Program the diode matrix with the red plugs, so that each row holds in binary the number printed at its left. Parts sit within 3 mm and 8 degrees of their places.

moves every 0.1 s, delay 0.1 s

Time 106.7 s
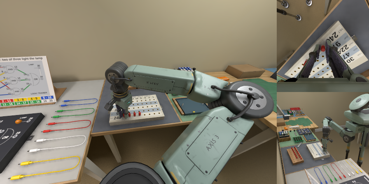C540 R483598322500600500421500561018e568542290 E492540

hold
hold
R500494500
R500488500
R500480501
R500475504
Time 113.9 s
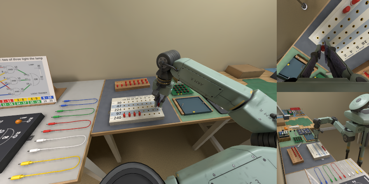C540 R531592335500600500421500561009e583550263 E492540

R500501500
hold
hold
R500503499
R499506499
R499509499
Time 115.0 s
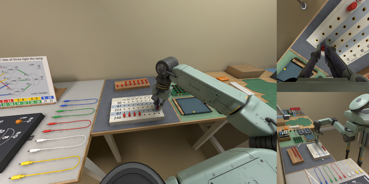C540 R531598335500600501421500561009e584553263 E492540

R500513500
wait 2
R500507500
R500502500499500500510
R500501500
hold
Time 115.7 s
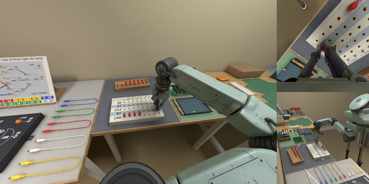C540 R531598335500600501421500561009e584553263 E492540

R500499500
R500499500
hold
hold
R500494500
R500487500
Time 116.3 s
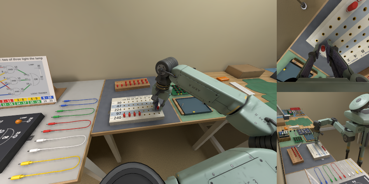C540 R530598335500600500421500561019e584553263 E492540

R499479501
R497474504
R489473515
R479477527
R470483538500499500500
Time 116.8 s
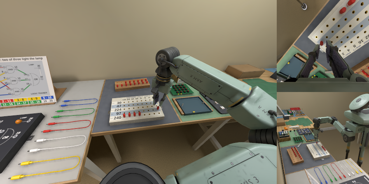C540 R527586339500600500421500561019e579546271 E492540

R466489542
R463493545500498500500
R463496546
R462498548501498500500e463493545
R463500547
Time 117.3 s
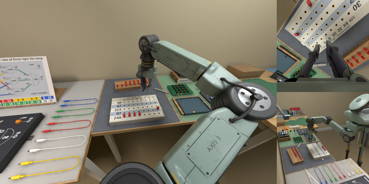C540 R510581361500600499419500559019e563541296 E492540

R463501547501498500500
R463501547501498500500
R464502547
R463503547501498500500
R466505544
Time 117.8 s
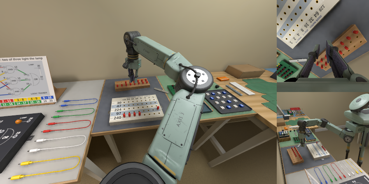C540 R492581383500600499418501557019e544542313 E492540

R470506539502498500500
R475509533
R480512526
R489517515
R497520507
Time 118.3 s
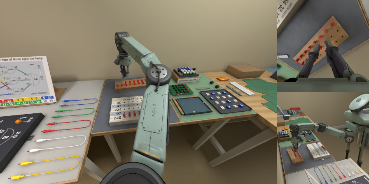C540 R477584402500600499416500555019e519546325 E492540

R501517502
R501512500
R500507500
R500504500
hold
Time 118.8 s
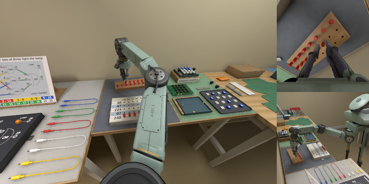C540 R476592404500600500416500555019e520550326 E492540

hold
hold
R501505500
R501510500
R501514500
R500514500
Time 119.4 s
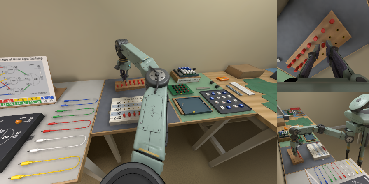C540 R477595404500600500416500555019e521551326 E492540

R500512500
R500509500500500500481
hold
R500502500
hold
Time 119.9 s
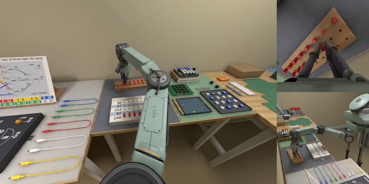C540 R477599404500600500416500555011e522553327 E492540

hold
hold
hold
R500495500
R500489500
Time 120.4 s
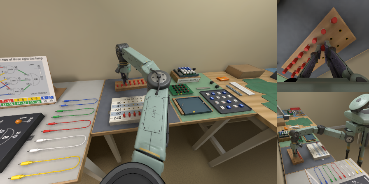C540 R477599404500600500416500555009e522553327 E492540

R500480500
R500475497
R503472487
R507473475
R511479463499501500500
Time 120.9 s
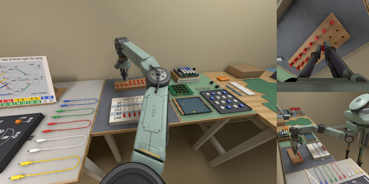C540 R477590401500600501416500555009e522548325 E492540

R512483455
R513489450499502500500
R514493448499502500500
R514497449
R514499448498502500500e536492470
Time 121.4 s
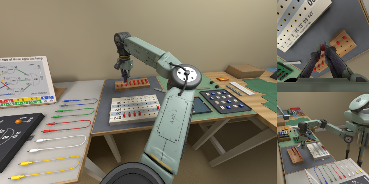C540 R483582379500600502418500557009e542541314 E492540

R514500448
R514501448499502501500
R513501449499502501500
R513503449
R512504452498502500500
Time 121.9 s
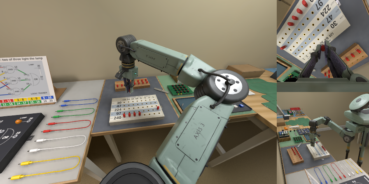C540 R491581350500600501420499559009e563539294 E492540

R512505457
R509507465499502500500e517501476
R507510473e513502481
R504514484
R502517494
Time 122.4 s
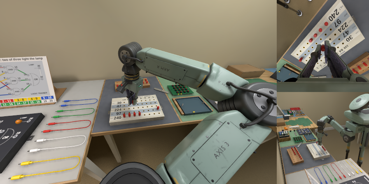C540 R495585332500600501421500561009e570539284 E492540

R500516499
R500512500
R500507500
R500504500
R500503500
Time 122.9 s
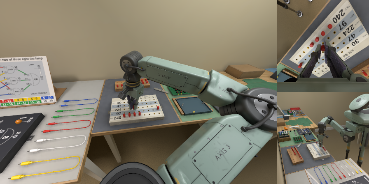C540 R496591331500600500421500561009e572542283 E492540

hold
hold
hold
R500503500
R500506501
R500509501
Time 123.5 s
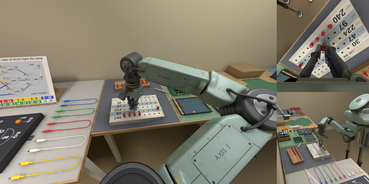C540 R496593331500600500421500561009e572543283 E492540

R500511500
R500514500
R500517500
R500518500
R500518500
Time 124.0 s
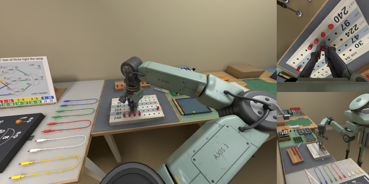C540 R496597331500600501421499561009e573545284 E492540

hold
R500513500
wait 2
R500507500
R500502500499500500510
R500501500
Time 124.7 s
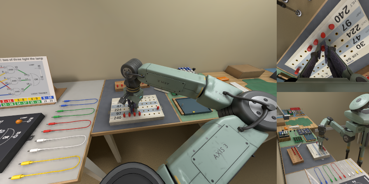C540 R496598331500600500421500562009e573545284 E492540

hold
hold
R500499500
hold
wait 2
R500495500
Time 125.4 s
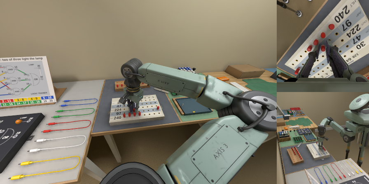C540 R496598331500600500421500562019e573546284 E492540

R500489500
R500481500
R500476503
R498474514e491487505
R496478527500499500500e485488514
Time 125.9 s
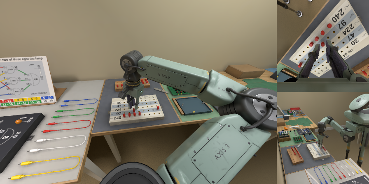C540 R496590332500600500421500562019e572543284 E492540

R494482540500498500500
R493487547
R492491550500499500500
R492494552501498500500
R492498552
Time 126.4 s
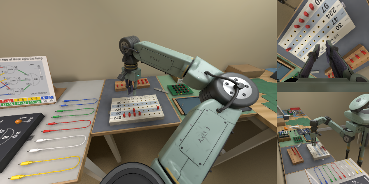C540 R493582353500600499420500560019e562539296 E492540

R492500553501498499500
R492501553
R493501553501498500500
R493502553
R493504551501498500500
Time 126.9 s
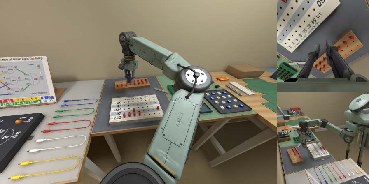C540 R489581380500600499418500557019e546542311 E492540

R492505548
R493506544502498500500
R495508538
R496511530
R498516517501500499500
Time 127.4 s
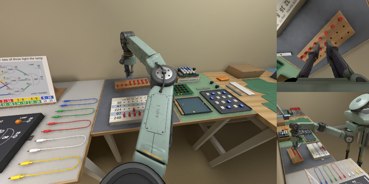C540 R486584403499600499416500555019e525546324 E492540

R499519506
R501518501
R500513501
R500508500
R500504500
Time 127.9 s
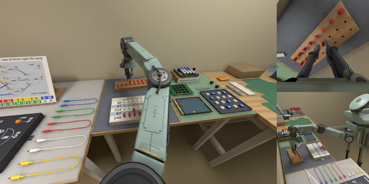C540 R485592405500600500416500555019e523550326 E492540

hold
hold
hold
R500504500
R500509500
R500514500
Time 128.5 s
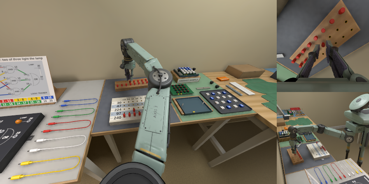C540 R485594406500600500416500555019e524551326 E492540

R500515500
R500512500
R499507500500499500481
R499503500
R500502500500500500500
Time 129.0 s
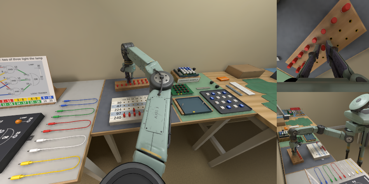C540 R485599405500600500416500554016e525553326 E492540

hold
hold
hold
hold
R500496500
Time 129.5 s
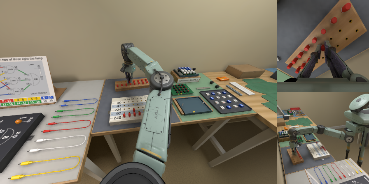C540 R485599405500600500416500555009e525554326 E492540

R500490500
R499480499
R500474497
R501473487
R502475474500501500500
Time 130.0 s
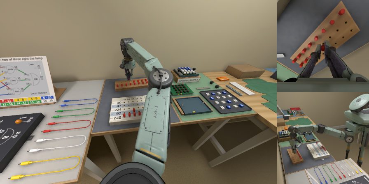C540 R485591405500600500416500555009e524550326 E492540

R502478461
R503483453499501500500
R503489448499502500500e539485474
R503494447
R503497447499502501500
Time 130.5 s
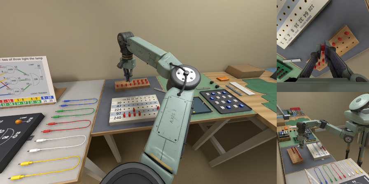C540 R486582380501600501418500557009e544541313 E492540

R503499446498502501500
R503500446498502500500
R503501447
R503502447499502500500
R503502448
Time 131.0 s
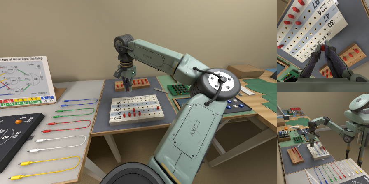C540 R488582352501600501419500559009e559538299 E492540

R502503451499502501500e520496474
R502505455
R502508463
R502510472498501500500
R501514483
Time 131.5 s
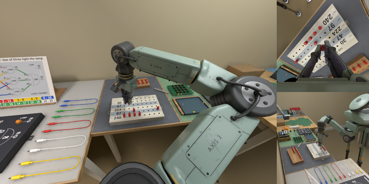C540 R489584333500600501420499560009e566538289 E492540

R500517494
R499516500
R500511501
R500507500
R500505500
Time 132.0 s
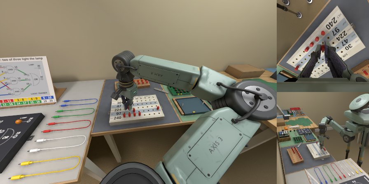C540 R489591330500600500421500561009e568540288 E492540

hold
R500501500
hold
hold
R500503500
R500505500
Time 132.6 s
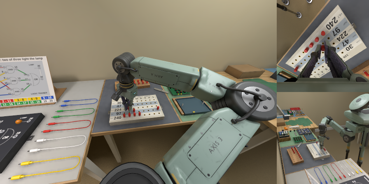C540 R489592330500600500421500561009e568541288 E492540

R500509500
R500511500
R500514500
R500517500
R500518500
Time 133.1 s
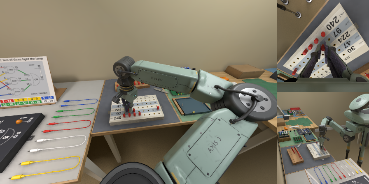C540 R489597330500600500421500561009e569543289 E492540

R500517500
hold
R500513500
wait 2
R500507500
R500502500500500500510
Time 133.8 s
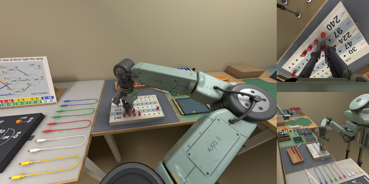C540 R489598330500600500421500561009e569544289 E492540

R500501500500500500509
hold
hold
hold
hold
R500494500
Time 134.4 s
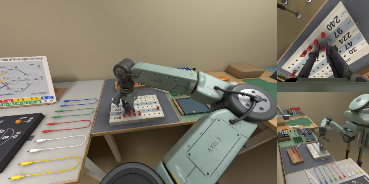C540 R489598330500600500421500561018e569544289 E492540

R500488500
R500481500e497489496
R500477503
R501474515
R502477529
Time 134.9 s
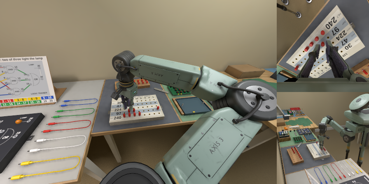C540 R489588332500600500421500561018e567539288 E492540

R502482541500499500500
R502487548500498500500
R503492552
R503495554500498500500
R503498555
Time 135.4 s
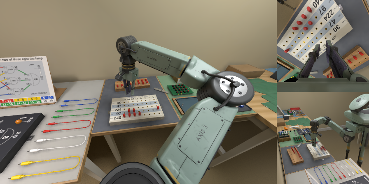C540 R490581356500600499419500559018e558540300 E492540

R503500554501498499500
R503501554
R503501555502498500500
R503502554
R503504553501498500500
